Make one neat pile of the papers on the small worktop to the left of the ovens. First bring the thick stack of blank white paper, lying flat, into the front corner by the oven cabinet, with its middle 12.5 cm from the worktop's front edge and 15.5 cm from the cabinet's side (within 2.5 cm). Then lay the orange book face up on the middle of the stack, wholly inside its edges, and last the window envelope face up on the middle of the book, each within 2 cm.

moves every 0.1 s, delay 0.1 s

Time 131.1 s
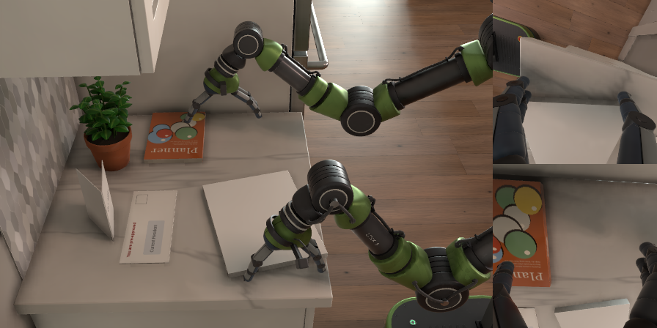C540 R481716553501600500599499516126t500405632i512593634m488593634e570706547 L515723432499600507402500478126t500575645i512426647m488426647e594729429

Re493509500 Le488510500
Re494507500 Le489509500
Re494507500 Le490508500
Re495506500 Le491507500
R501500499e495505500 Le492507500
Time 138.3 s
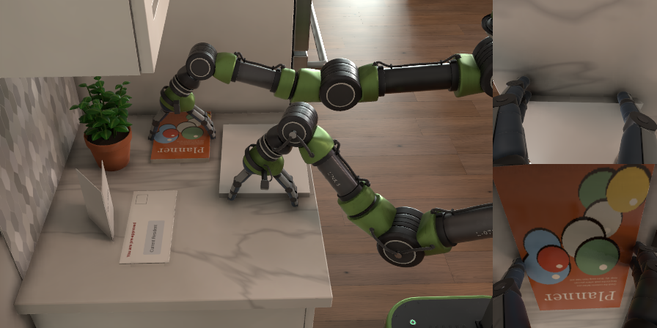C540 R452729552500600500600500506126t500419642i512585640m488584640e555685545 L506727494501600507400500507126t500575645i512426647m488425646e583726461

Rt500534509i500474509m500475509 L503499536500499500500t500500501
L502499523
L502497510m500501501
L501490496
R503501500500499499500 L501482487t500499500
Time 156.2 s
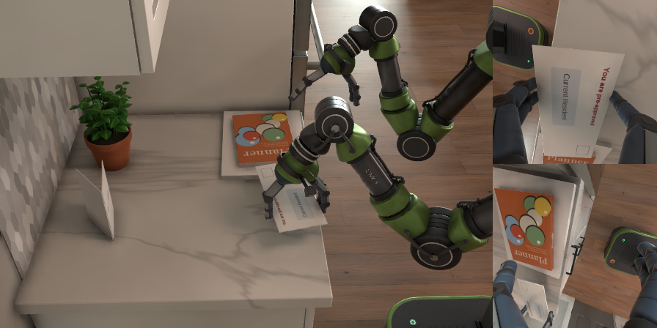C540 R546703553475597491592526530126t500408634i512592635m488592635e612731550 L521715473501600500402501480099t500559646i512442647m488442647e596718451

L485499566501504500500
L486499566501504500500
L486499566501504501500
L486499566500504501500
L485499566501504501500
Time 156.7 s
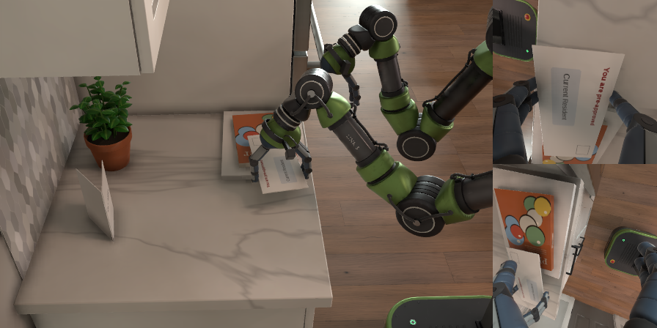C540 R546703553475596491592526530126t500408634i512592635m488592635e612731550 L514715501502600500401502486099t500559646i512442647m488442647e591707465

L485499566501504501500
L486499564501503501500
L490500554
L494500540501501501500
L498500525501501501500
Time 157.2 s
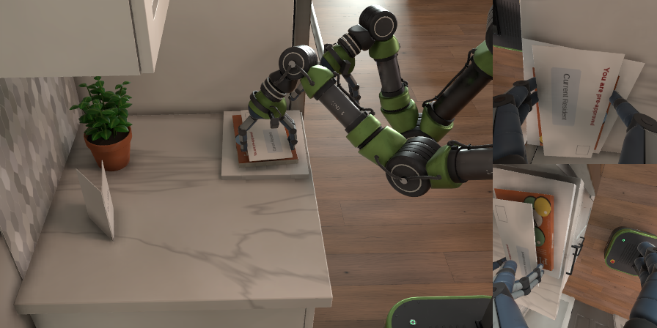C540 R546703554475596491592526530126t500408634i512592635m488592635e612731550 L509715526502600499401502490099t500559646i512442647m488442647e588695477

L499499513
L500500506
hold
hold
hold
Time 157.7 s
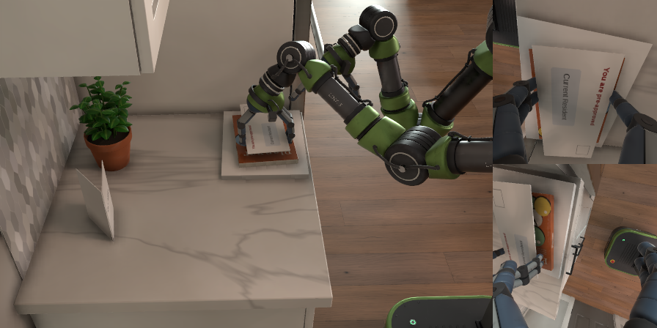C540 R546703553475596491592526530126t500408634i512592635m488592635e612731550 L508715531501600500400501490099t500559646i512442647m488442647e587690481

hold
L501504498498501500500
L501509497496501500500
L501512497
L501510498
L501506499
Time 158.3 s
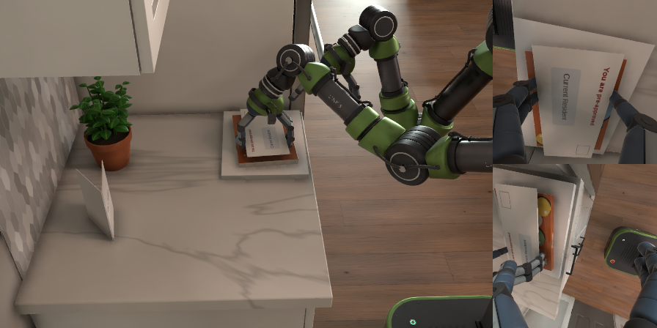C540 R546703553475596491592526530126t500408634i512592635m488592635e612731550 L508719531501600496400501491099t500559646i512442647m488442647e587690481

hold
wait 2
Lt500496500i500502500m500503500
Lt500499500i500500501m500500501
Lt500502500i500498500m500498500
Lt500503500i500497500m500497500
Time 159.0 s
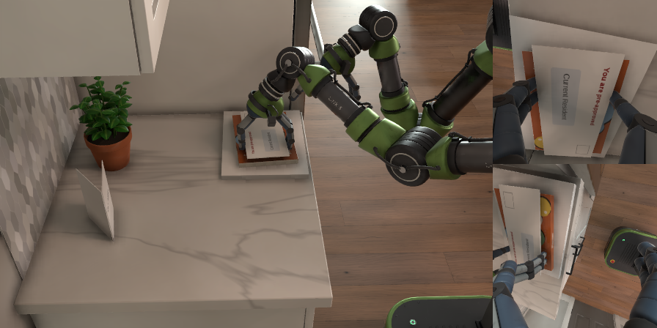C540 R546703553475596491592526531126t500408634i512592635m488592635e612731550 L508720531501600496400501491101t500559645i512441647m488441647e588691481

Lt500504500i500496500m500497500
Lt500508500i500492500m500492500
Lt500510501i500489500m500490501
Lt500509501i500490500m500490500
Lt500507500m500493500
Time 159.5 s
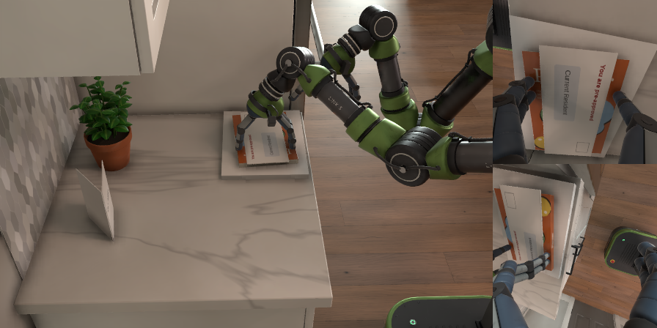C540 R546703553475596491592526531126t500408634i512592635m488592635e612731550 L508720531501600496400501491122t500570646i512430647m488431647e588691481

Lt500505500
Lt500504499
Lt500501500
hold
Lt500499500
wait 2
L501492498
L501479497
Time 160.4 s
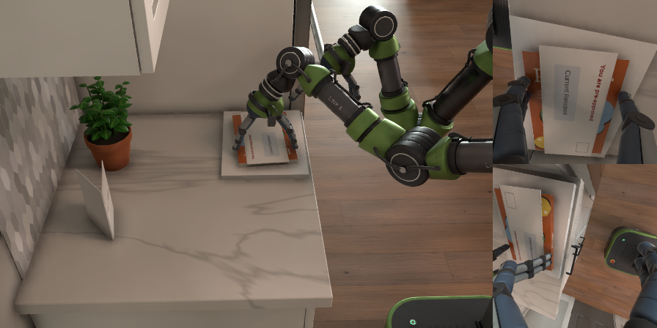C540 R546703553475596491592526531126t500408634i512592635m488592635e612731550 L508720531501600496400501491126t500575646i512426647m488426647e588691481

L501469487
L502468470
L502474453501500500500
L502480442
L502483437502500500500
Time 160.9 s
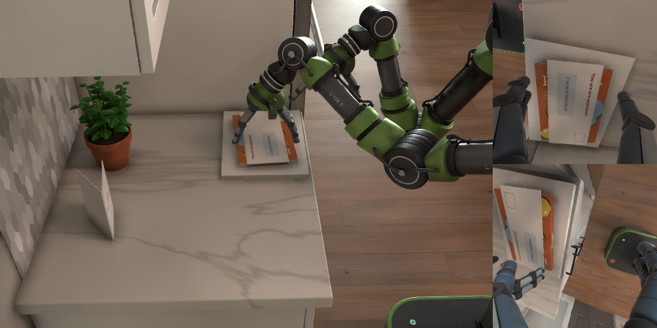C540 R546703554475596491592526530126t500408634i512592635m488592635e612731550 L508710523501600497400500491126t500575646i512426647m488426647e586692478

L502484436
L502485438
L502486443501500499500
L502489453
L502492467
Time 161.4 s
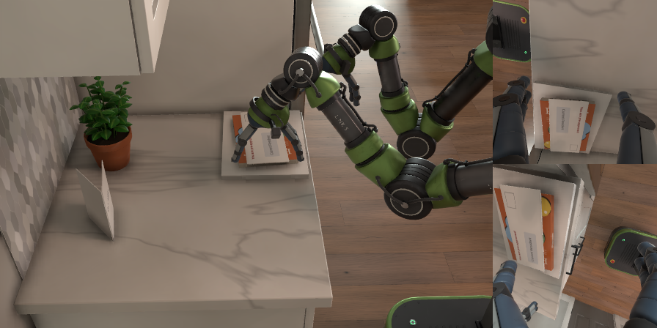C540 R546703553475596491592526530126t500408634i512592635m488592635e612731551 L509702495501600500400501491126t500575646i512426647m488426647e584702463

L502496481
L501498492500500500500
hold
L501499499
hold
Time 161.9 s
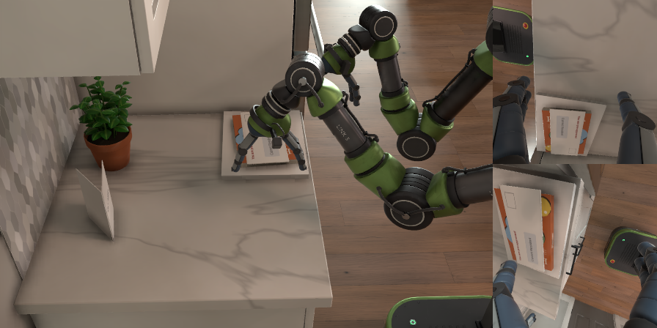C540 R546703553475596491592526530126t500408634i512592635m488592635e612731551 L509701488501600500400501491126t500575646i512426647m488426647e584702461

hold
hold
hold
hold
hold
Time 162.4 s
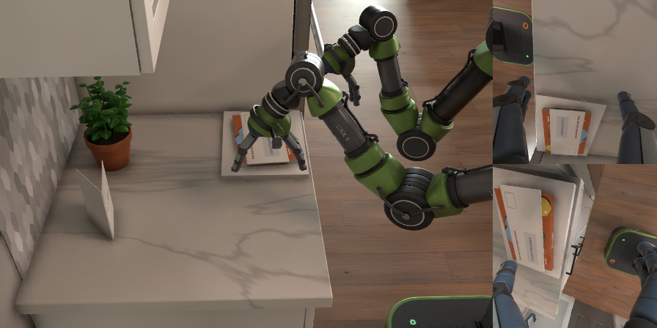C540 R546703553475596491592526531126t500408634i512592635m488592635e612731551 L509701488501600500400501491126t500575646i512426647m488426647e584702461

hold
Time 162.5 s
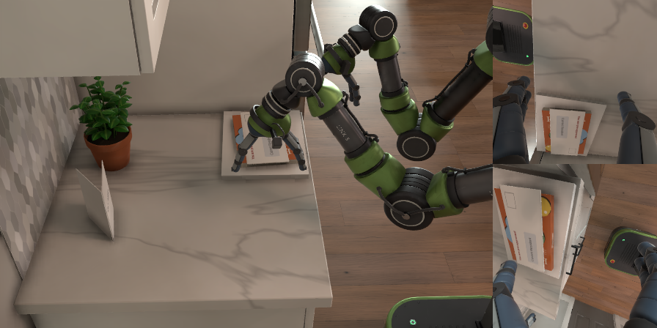C540 R546703553475596491592526531126t500408634i512592635m488592635e612731551 L509701488501600500400501491126t500575646i512426647m488426647e584702461

hold
hold
hold
hold
hold
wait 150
done
